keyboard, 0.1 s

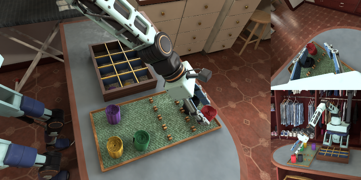R 245 453 261, 67 71 -22, -31 0 -95, 70. Base. Camera 567, 3 80 60, 100 -3 0

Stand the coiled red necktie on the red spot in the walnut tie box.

> d2 w4
